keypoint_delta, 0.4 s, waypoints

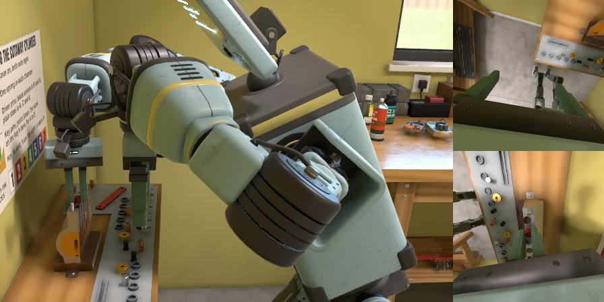R -296 457 952, 0 100 0, -96 0 -27, 12. L -118 341 705, -1 100 0, -11 0 99, 110. Base. Camera 608, 2 34 94, 100 -4 0

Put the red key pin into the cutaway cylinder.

R500500500513500504486500496 L500500500 B500500500
